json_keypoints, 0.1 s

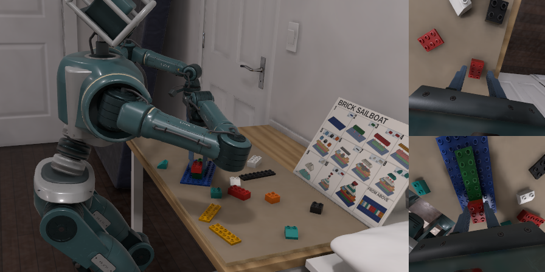R 316 -70 65, -1 1 -100, 92 -40 -1, 31. L 398 358 61, 1 0 -100, -1 100 0, 46. Base. Camera -66 -1416 650, 27 91 -33, 96 -27 5
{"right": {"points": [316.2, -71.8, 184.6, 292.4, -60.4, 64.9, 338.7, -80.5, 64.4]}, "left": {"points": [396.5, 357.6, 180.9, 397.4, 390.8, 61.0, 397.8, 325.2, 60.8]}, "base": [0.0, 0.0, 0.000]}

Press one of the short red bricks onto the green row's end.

{"right": {"points": [316.8, -72.0, 178.8, 297.7, -62.6, 59.0, 334.9, -78.7, 58.7]}, "left": {"points": [396.6, 357.4, 180.9, 397.5, 390.7, 61.1, 397.9, 325.1, 60.8]}}
